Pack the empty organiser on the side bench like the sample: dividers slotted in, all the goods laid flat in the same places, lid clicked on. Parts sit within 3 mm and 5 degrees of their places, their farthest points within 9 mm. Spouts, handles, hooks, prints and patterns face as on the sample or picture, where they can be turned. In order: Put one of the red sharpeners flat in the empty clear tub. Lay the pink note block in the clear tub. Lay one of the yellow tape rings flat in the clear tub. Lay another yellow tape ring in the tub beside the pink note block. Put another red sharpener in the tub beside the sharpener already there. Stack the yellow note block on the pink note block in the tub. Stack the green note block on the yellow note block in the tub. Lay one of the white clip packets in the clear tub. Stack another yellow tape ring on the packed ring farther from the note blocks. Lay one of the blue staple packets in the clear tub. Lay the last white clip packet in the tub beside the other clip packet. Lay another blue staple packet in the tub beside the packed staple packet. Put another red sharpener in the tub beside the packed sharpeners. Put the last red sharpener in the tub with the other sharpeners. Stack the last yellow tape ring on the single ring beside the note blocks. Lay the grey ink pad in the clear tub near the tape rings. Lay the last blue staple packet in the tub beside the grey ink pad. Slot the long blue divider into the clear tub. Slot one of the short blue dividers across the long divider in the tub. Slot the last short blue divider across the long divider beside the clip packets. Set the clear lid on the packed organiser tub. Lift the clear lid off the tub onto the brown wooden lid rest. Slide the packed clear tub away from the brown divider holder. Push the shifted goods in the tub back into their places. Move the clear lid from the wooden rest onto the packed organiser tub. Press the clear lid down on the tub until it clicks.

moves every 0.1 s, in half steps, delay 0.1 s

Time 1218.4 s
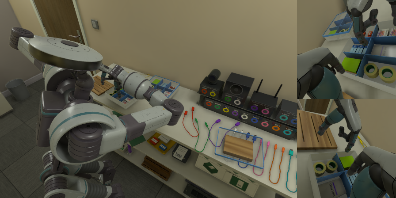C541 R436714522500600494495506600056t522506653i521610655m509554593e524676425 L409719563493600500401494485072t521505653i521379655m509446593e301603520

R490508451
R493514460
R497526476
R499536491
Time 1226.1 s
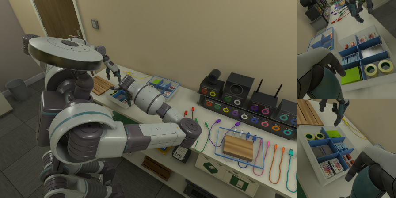C541 R462714492497600494513506599024t522527653i522588654m509554593e542681390 L419714568494600504410493542056t521494653i522391655m509445592e308619532

R611500423501518502500i500499500e531490365 L513502506500524500500
R611500423502518501500t501510498i501491498m500500497e523486363 Lm500500502
R611500423500520500500t500502500i500499500m499500500e516484365 Lt500502500
R611500425499520502500t500505499i500496499m500500499e508480366
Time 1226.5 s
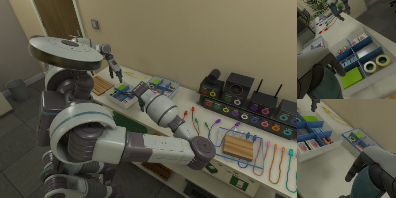C541 R486714475495600496527505596020t522530653i523586654m509554592e549679360 L423714569495600505420493560056t521494653i522390655m509445593e314622538

R613502426501520502500t500511498i501490498m500500497e499478368 L500500500
R613500424502520501500t500499500i500501500m500500501e492474370
R611500423502520501500t499495501i499505501e486472376
R611500423502520501500i499509502e480470383
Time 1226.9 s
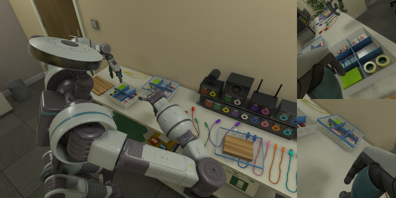C541 R510714459493600498541504591007t522539651i524578653m509554590e549675331 L423714569495600505420493559057t521495654i521389655m509446593e314622538

R613500424500520500500e475470390
R613500424500520500500e472468399
R611502425502518501500e469470405
R611502423502518501500e466472412
